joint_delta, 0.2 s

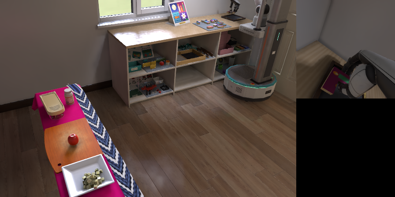R joints 6 40 81 -62 74 85, 706 -201 81, -1 1 -100, -1 -100 -1, 35, tips 22 37 177, 33 94 178, 9 94 178, -14 60 79, -31 60 72. Torso joints 486. Base. Camera -2009 2562 1005, 74 -39 -54, -46 -89 1

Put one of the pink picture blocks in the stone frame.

R532489531492426496485t501510498i499496499m500495498r500500500l500500500 B500500500
